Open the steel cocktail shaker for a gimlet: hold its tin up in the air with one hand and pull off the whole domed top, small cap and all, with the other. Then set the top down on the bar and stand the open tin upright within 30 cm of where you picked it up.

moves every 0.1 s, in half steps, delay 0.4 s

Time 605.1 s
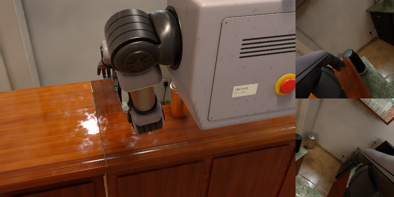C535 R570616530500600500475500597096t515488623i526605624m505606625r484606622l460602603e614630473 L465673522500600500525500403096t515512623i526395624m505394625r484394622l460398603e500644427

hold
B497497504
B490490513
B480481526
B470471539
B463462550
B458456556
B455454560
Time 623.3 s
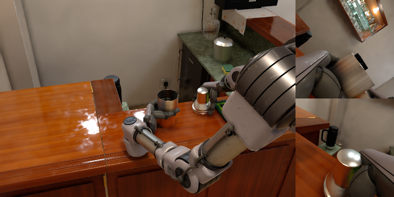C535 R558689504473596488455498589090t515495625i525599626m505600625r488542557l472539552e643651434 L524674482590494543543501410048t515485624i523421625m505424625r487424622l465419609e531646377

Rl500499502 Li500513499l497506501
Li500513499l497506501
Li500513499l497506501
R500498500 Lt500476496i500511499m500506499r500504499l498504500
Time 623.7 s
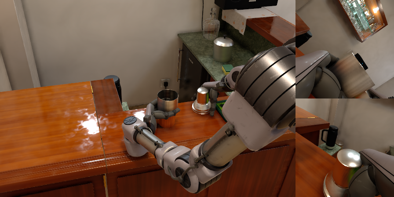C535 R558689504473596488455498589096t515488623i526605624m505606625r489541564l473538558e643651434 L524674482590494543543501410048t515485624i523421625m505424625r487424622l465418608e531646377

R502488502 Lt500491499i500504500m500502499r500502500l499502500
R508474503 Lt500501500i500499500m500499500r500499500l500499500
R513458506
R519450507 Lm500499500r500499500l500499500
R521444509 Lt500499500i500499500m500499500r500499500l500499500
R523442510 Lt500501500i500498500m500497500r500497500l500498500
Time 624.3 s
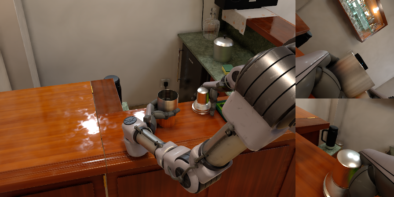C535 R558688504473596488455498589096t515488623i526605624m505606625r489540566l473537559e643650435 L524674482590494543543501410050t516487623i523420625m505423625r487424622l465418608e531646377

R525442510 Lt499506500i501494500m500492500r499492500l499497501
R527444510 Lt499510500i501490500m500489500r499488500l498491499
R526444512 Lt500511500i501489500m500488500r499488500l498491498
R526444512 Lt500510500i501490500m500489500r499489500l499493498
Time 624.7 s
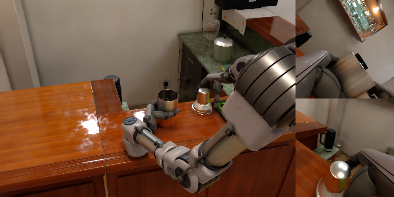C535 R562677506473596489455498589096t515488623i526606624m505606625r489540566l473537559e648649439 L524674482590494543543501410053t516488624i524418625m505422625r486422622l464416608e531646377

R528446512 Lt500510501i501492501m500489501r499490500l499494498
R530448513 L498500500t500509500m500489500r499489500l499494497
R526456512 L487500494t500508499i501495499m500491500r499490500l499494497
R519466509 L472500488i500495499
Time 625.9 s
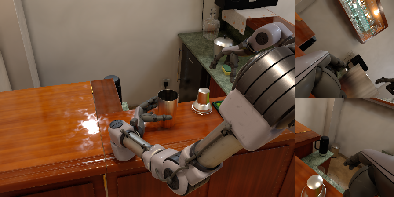C535 R574654511473596488455498589096t515488623i526606624m505606625r489540566l473537559e661640453 L510673476590494543544501410096t515512623i526396625m505394625r484393622l460398603e520644373

R502500500 L479484491
hold
hold
hold
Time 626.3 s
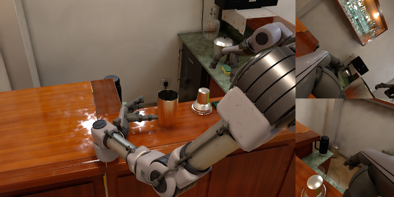C535 R574654511473596488455498589096t515488623i526606624m505606625r489540566l473537559e661640453 L498667470590494543543501410096t515512623i526396625m505394625r484393622l460398603e514642369

hold
hold
hold
hold
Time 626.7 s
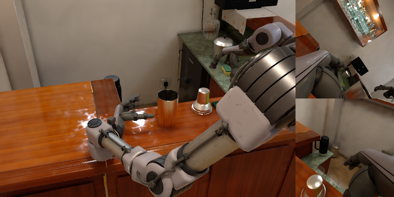C535 R574654511473596488455498589096t515488623i526606624m505606625r489540566l473537559e661640453 L496666469590494543543501410096t515512623i526396625m505394625r484393622l460398603e513642369

hold
hold
hold
hold
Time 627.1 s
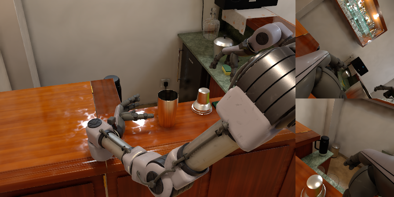C535 R574654511473596488455498589096t515488623i526606624m505606625r489540566l473537559e661640453 L496666469590494543543501410096t515512623i526396625m505394625r484393622l460398603e513642369

hold
hold
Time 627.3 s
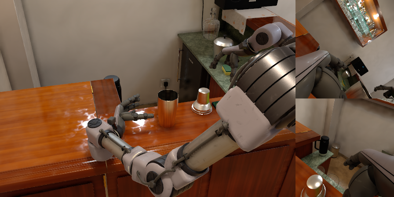C535 R574654511473596488455498589096t515488623i526606624m505606625r489540566l473537559e661640453 L496666469590494543543501410096t515512623i526396625m505394625r484393622l460398603e513642369

hold
hold
hold
hold
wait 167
done
